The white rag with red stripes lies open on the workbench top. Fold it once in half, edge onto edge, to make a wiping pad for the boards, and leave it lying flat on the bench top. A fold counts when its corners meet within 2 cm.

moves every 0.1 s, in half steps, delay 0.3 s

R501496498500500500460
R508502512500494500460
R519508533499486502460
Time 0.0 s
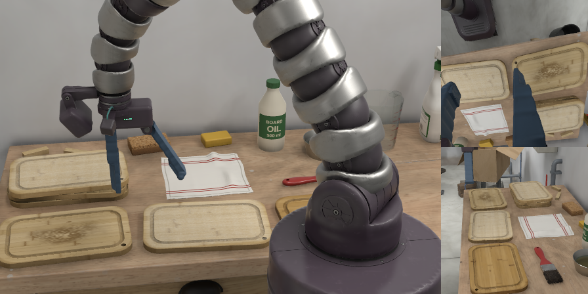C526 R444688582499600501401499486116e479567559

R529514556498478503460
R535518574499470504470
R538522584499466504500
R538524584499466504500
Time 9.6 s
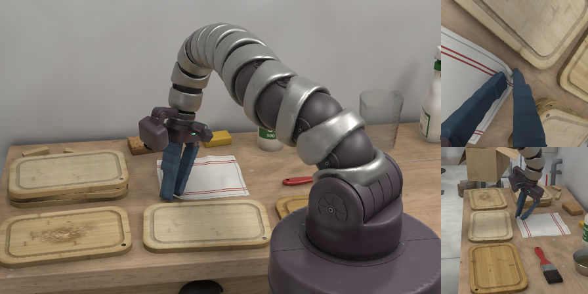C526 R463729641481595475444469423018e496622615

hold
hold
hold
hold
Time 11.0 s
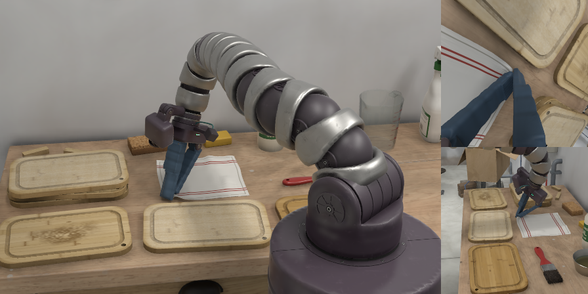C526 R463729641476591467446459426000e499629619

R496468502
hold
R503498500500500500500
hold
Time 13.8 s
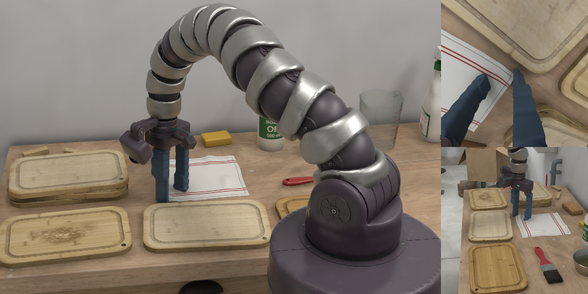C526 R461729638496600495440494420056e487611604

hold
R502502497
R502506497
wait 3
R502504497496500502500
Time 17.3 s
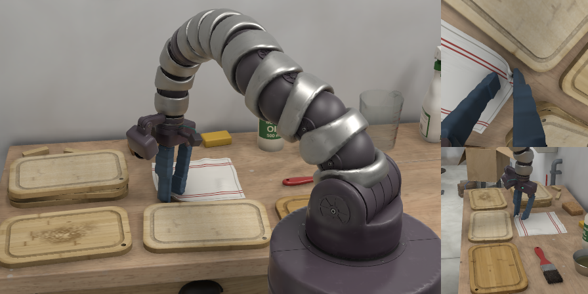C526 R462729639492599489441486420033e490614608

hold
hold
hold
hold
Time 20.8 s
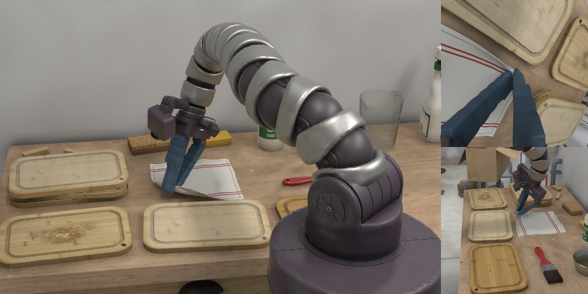C526 R465722641469590469437456436002e505620618

R525462536498532503500
R530464542498534503500
R533464545499536504500
R537470540499536504500
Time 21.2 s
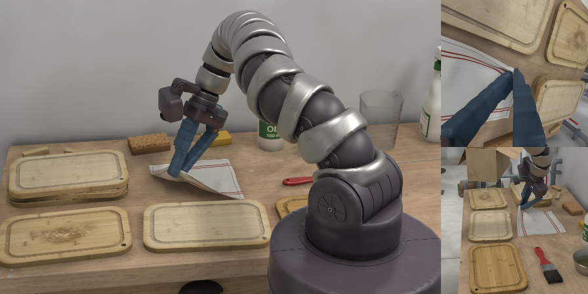C526 R469714647460588475426453452002e514614618

R541478532499536504500
R543488524499536504500
R546494513499536504500
R545498508500534503500
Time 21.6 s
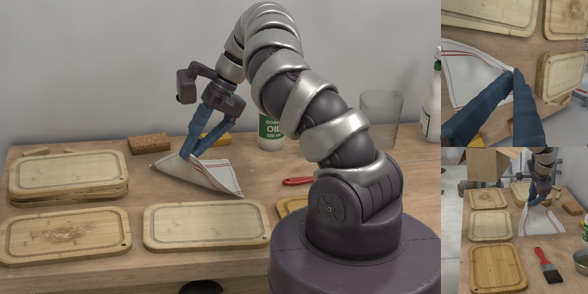C526 R476707656452587485417450474002e525610617

R546504503500534503500e571478485
R548504507500534503500e576476491
R550508504500534503500e573484492
R552512503500532503500e567494487
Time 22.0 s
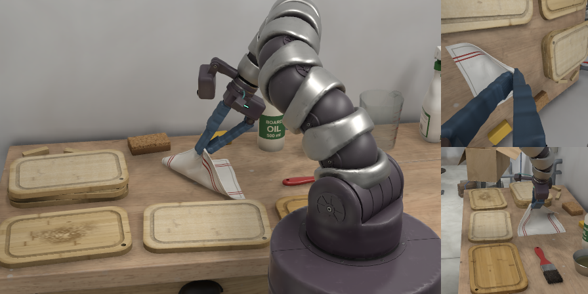C526 R486707660447585498415447497002e539606614

R551518500502530501500
R550520499502528501500
R544518499502526501500
R527512498500516500500
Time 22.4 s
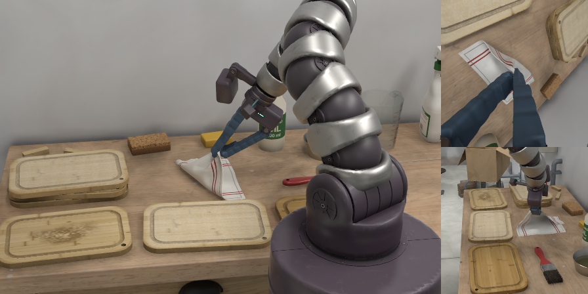C526 R496710661446583512419445518002e554604611

R510502497
hold
R500498497
hold
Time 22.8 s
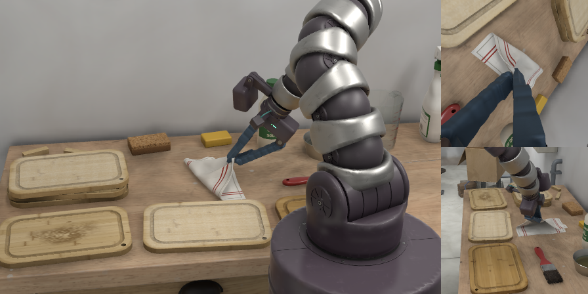C526 R504714661448583521423444530002e561605608

hold
hold
R497498498
hold
R500498497
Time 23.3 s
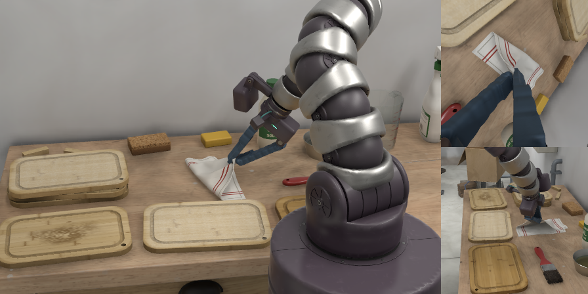C526 R504714661448583520422444530002e561605608

hold
hold
hold
R498508486500508500500
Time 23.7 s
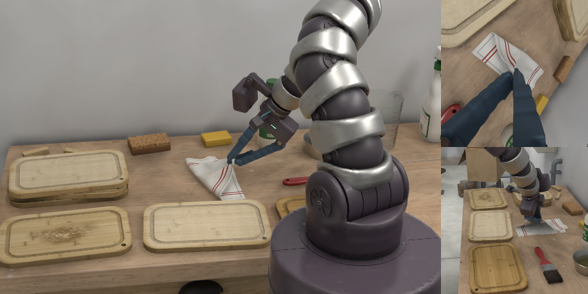C526 R504714661448583520422444530002e561605608

R498518470500514500500
R495524458500516500500
R496528453497518500500
R496530453497520500500
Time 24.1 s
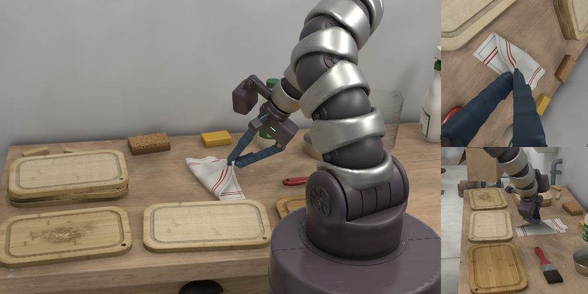C526 R504717658450583523424444534002e562606607

R497528456498518499500
R496522463498514499500
R499514476498510499500
hold
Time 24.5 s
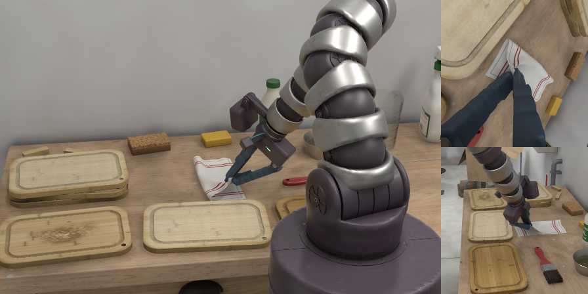C526 R503724649453583529430445545002e565610604

R501498496
hold
hold
R490498503
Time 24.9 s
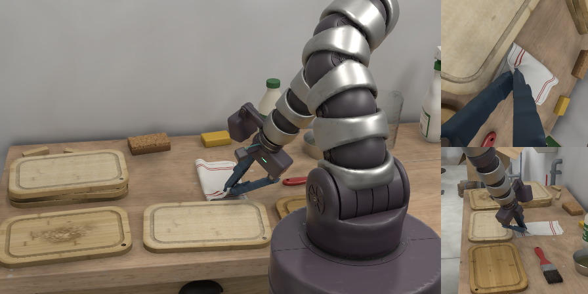C526 R503726646455584531431445548002e565611603

R479498507
R477496510
R479496507
R489496501
hold
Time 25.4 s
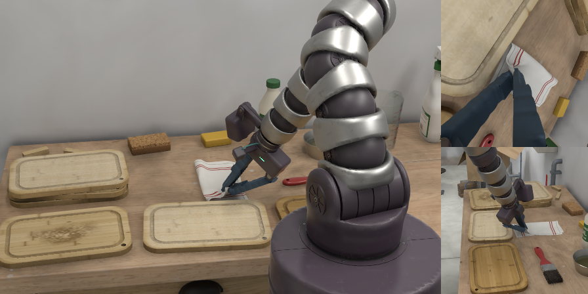C526 R500726647455584530431446548002e561611605

R500498497
R500498497
R500496500
R497486513501500498500
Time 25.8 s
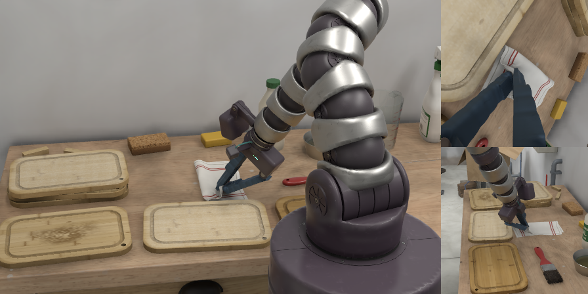C526 R498726648455584531431445548002e559611605

R493476525
R491468537
R489464545
R488462547
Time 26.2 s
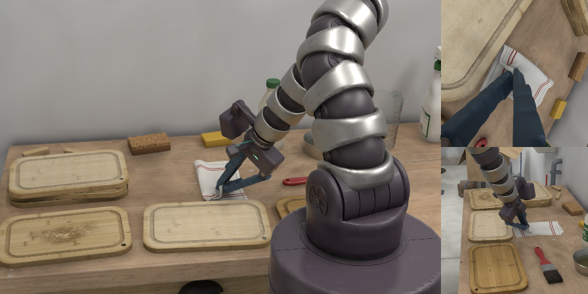C526 R497725650455584531431446548002e557609606

R488464544
R491468537
R494476526
R497486510
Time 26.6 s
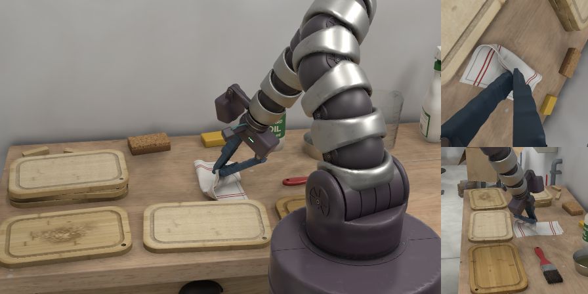C526 R495718660456584531431446548002e551603609

hold
R501498498500500500500
R501498498
R498496499
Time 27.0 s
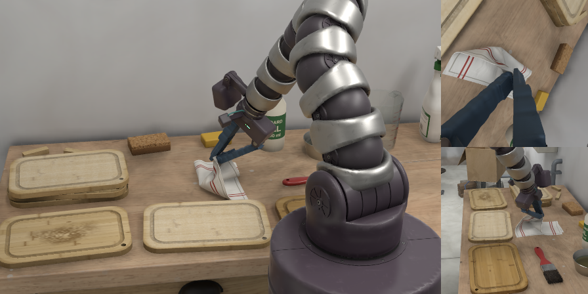C526 R493714665455584531431446548002e549601609

R488488498
R477480497
R467472497
R461468497
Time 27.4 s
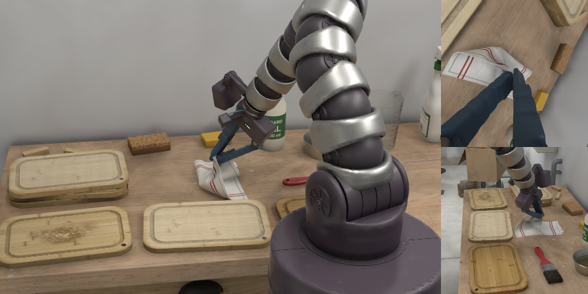C526 R493714665455584531431446548002e548601609

R458466498
R460468496
R467472497
R478480498
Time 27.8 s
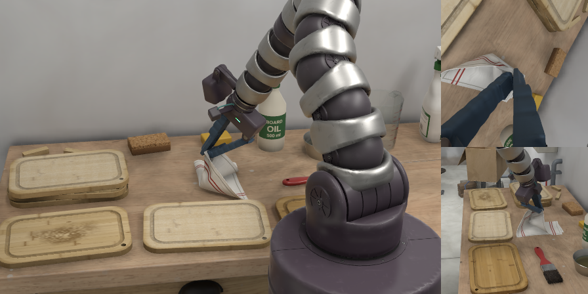C526 R485708664456584531431446548002e540596609

R491488498
R497494498
hold
hold
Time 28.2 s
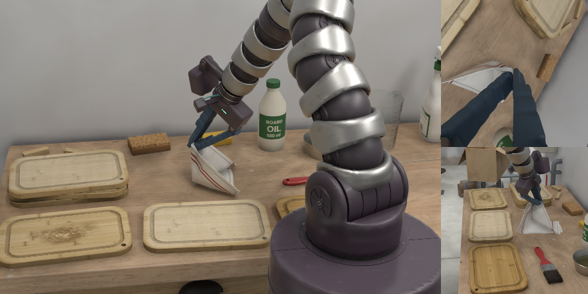C526 R479704664456584531431446548002e536592608

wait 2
R503496500
hold
R503496500
hold
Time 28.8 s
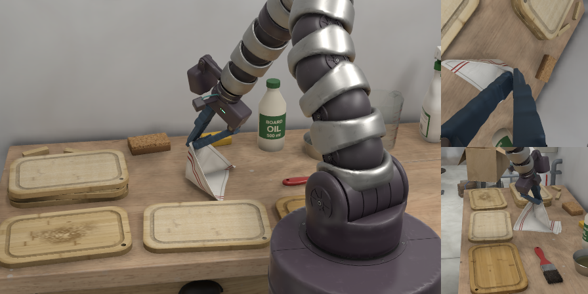C526 R479704664455584531431446548002e536593608

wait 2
R513510487500502500500
R524524476498506499500
R533534465498508499500
R534540461498508499500
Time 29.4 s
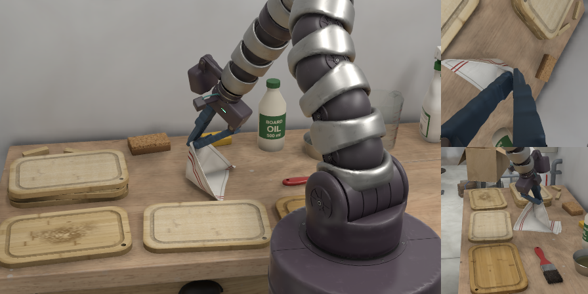C526 R479704664456584531431446548002e537593608

R532544459497508498500
R531548458497508498500
R525550456498508496500
R518546461498508496500
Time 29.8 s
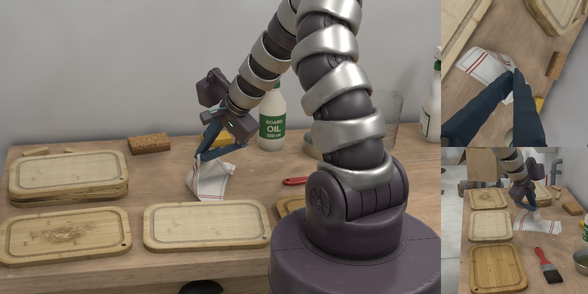C526 R486712657457584533434446552002e543598606

R512536466497506498500
R508522481498504499500
R503508490
R501500496
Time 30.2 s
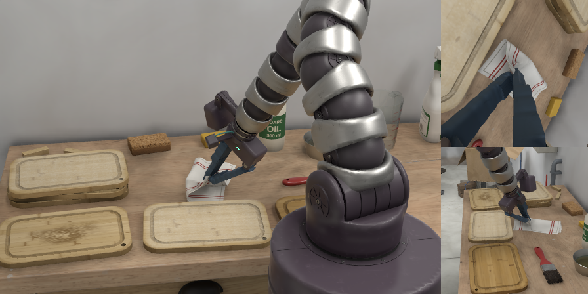C526 R490723648461585534436448556002e547606605

hold
R501496498500502500500
hold
hold
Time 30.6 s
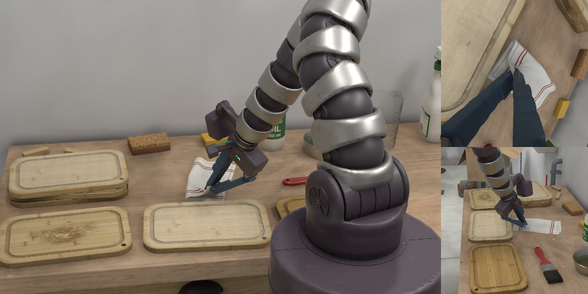C526 R491726647461586534436449557002e547607605

R500496500500500500518
hold
hold
hold
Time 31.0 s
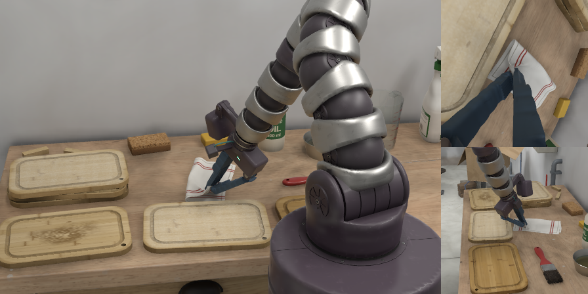C526 R491726647462586534437449558002e546607605

R501498498
R503498500493500492500
R502494501488500486500
R496490502485500483500
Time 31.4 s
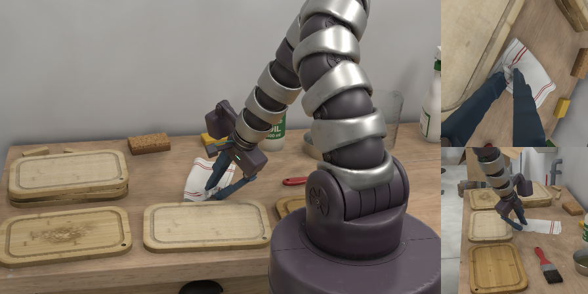C526 R491726647462586534437449558020e546607606

R498490503485500483500
R497492500485500483500
R498492503485500483500
R496492502482500481500
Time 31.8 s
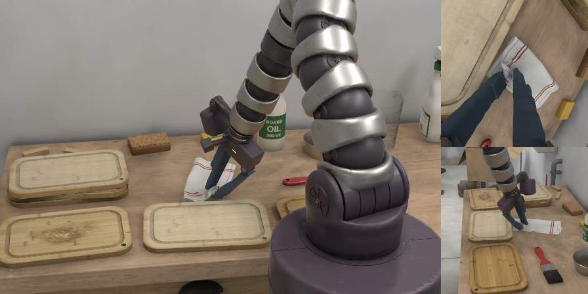C526 R491725648470592526432460562020e528598608

R496490502482500478500
R497490498484500482500
hold
hold
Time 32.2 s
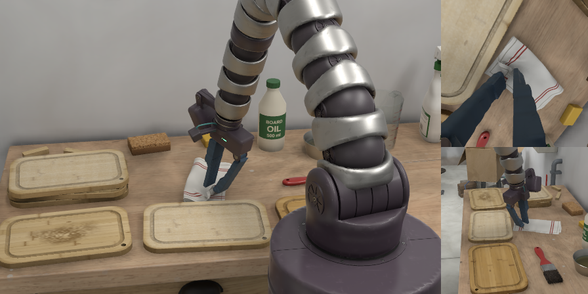C526 R489723648486598513427481566020e511597607

hold
hold
hold
R503498500490500490540
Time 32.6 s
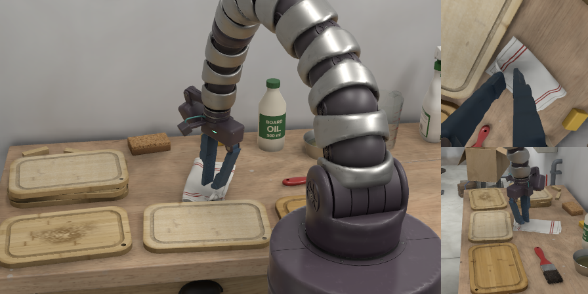C526 R489723648490599509427486567020e508597607

R502500497480500477540
R501504496474498472540
R502500497476500476531e482552545
R507498498486502486500
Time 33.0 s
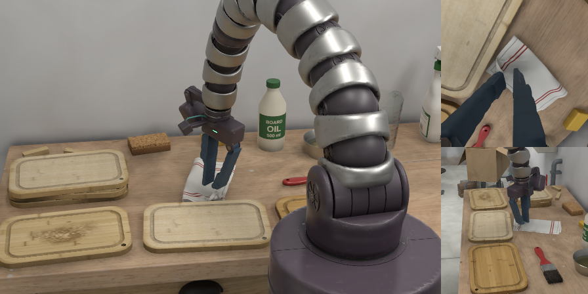C526 R490723648496600504426494567024e506601609

R508498496
R506496499500500500500
hold
R500496500
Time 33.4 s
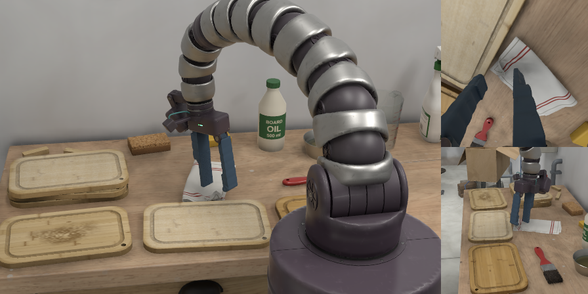C526 R489724648511599491427514567063e503608615

hold
hold
hold
R504502495498514499500
R506506492495530496500
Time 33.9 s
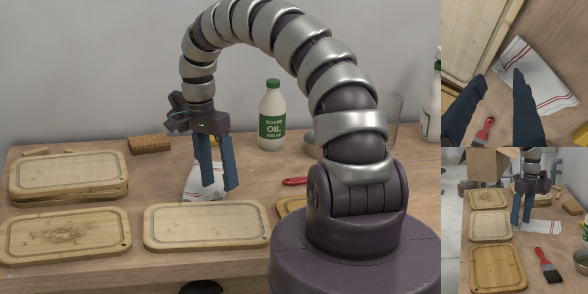C526 R490724648511599491427514567063e503608615

R509510492494536495500
R510512490494536495500
R511512483492534497500
R511508480494532498500
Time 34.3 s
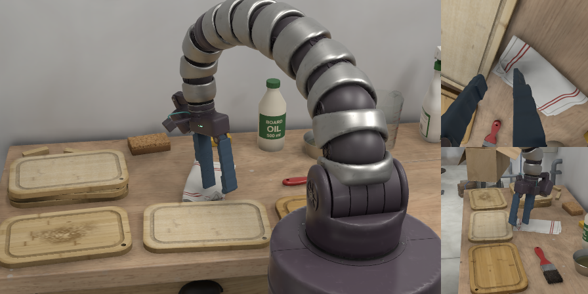C526 R491725647511598486440518578063e504611618

R513502477497520498500
R516498474
R517498472
R514500473
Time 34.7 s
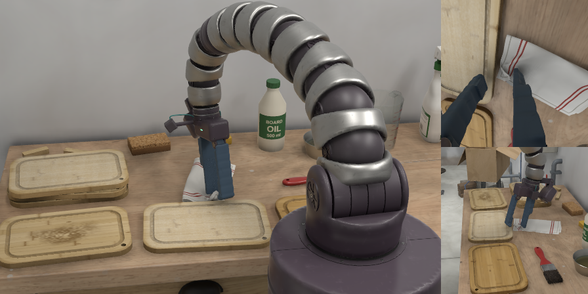C526 R493728644509598480459522589063e506613619

R510498477
R511498480
R506500489500500500500
R502504494
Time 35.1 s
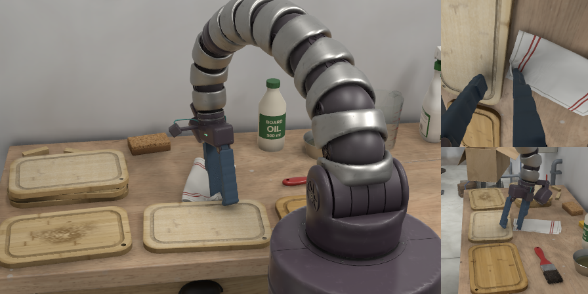C526 R496728638509598480459522589063e506609617

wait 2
R501502498
R501500498
R501490498
R499476502
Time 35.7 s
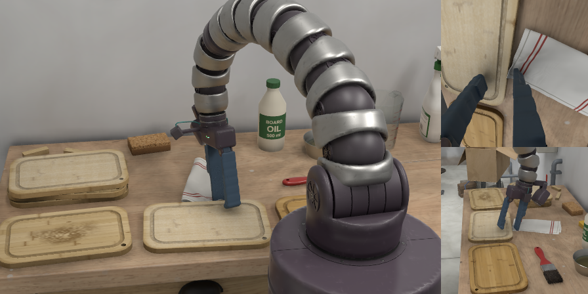C526 R496729637509598480459522589063e506609616

R492462517
R485458529
R490472523
hold
hold
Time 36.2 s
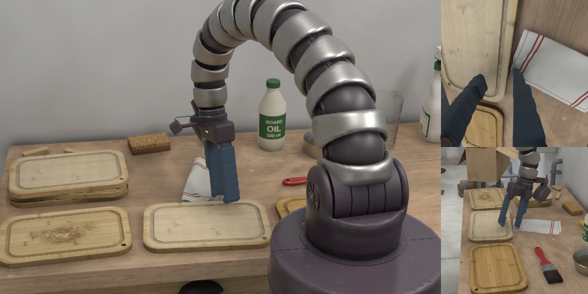C526 R494722640509598480459522589063e506606617

hold
R508494516502488504460
R513492536507474508460
R516492544508468509461
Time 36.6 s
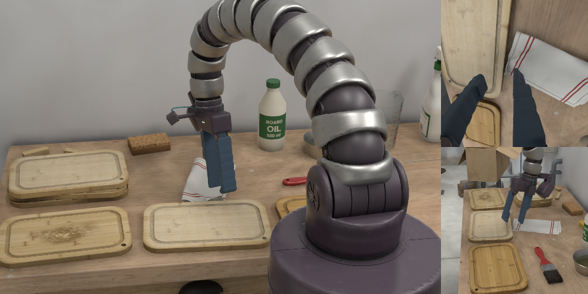C526 R494721641509597480459522589063e506606617

R516492544507466511500
R517496547507464511500
R518496548510466510500
R518498545510466510500
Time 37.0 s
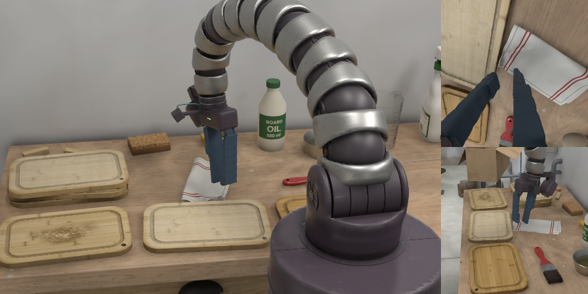C526 R496720649508599485442517580021e510606619

R518498545510466510500
R515500545508466509500
R515500545507466511500
R515500545507466511500
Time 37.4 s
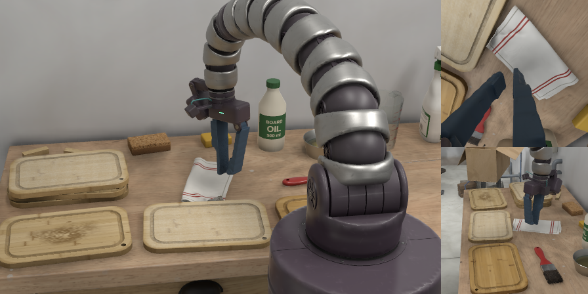C526 R500720660503600492422508562021e516607622

R515502542510466510500
R515506542510466510500
R516506541507468511500
R513504538507470511500
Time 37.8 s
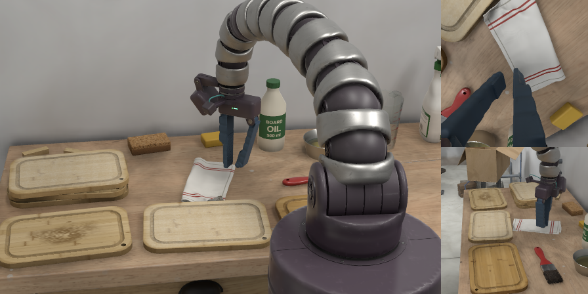C526 R503721670497600497408499540021e523611626

R511502532507476508500
R508502516505486504500
hold
hold
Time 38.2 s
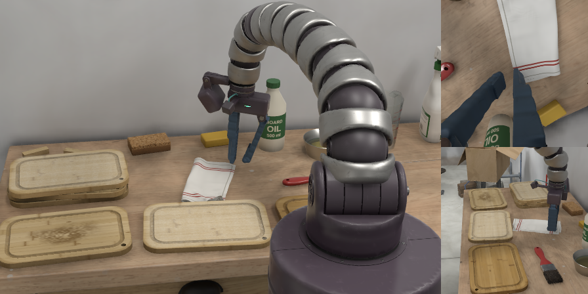C526 R506723679490600500402491515021e530616630

hold
hold
R498500499502502501500
R497506498
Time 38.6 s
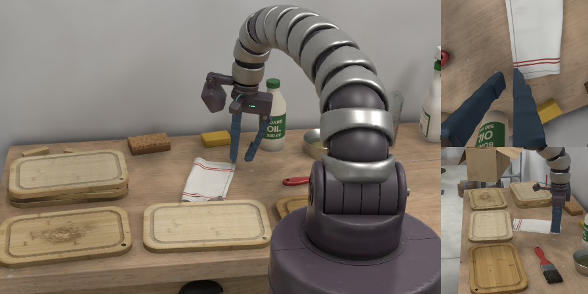C526 R507723680490599501401490513021e531617630

R498508496500502500500
R498510496
R498508496500502500500
R498506496
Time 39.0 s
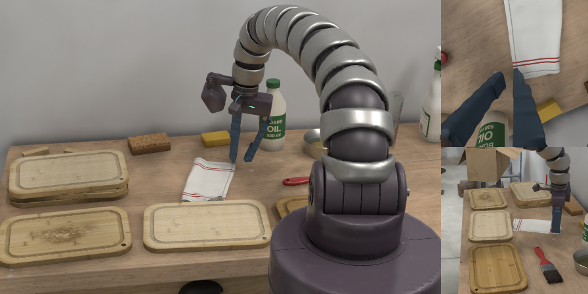C526 R506724680489599502402489514021e530617630

R497506498502502501500
R497506498
R500506497500502500500
R501506498
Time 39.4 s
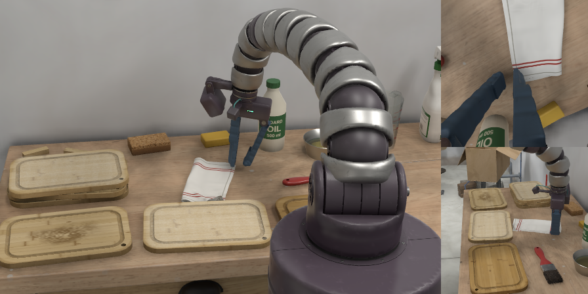C526 R506727680489599502402489515021e530619630

R500506500
R498504499
R500506497
R501496498
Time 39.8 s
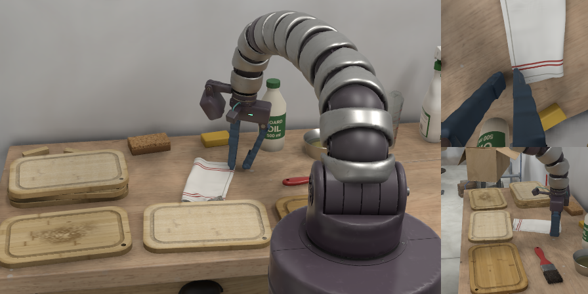C526 R505729680489599502402489516021e530621630

hold
hold
R500498497
hold
